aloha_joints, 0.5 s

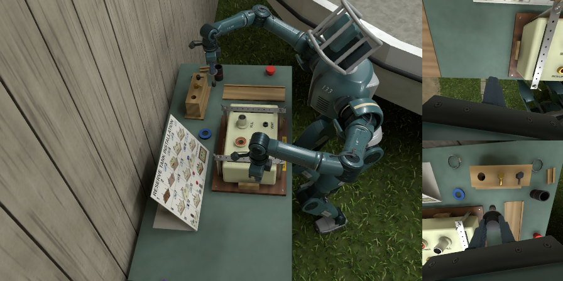R joints 114 50 -101 79 -77 101 39, 515 -329 277, 0 0 -100, -18 -98 0, 27. L joints 120 53 -106 84 -73 100 0, 491 331 291, -1 0 -100, -51 -86 0, 0. Torso joints 307. Base. Camera 761 1151 1593, -8 -62 -78, -97 22 -8
[2.101, 0.918, -1.852, 1.468, -1.268, 1.753, -0.008, 0.00, 1.987, 0.869, -1.755, 1.373, -1.335, 1.757, 0.685, 0.24, 0.307, 0.000, 0.000, 0.000]

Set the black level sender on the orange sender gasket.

[2.101, 0.919, -1.852, 1.469, -1.267, 1.753, -0.008, 0.00, 2.033, 0.672, -1.695, 1.403, -1.243, 1.796, 0.897, 0.00, 0.307, 0.000, 0.000, 0.000]
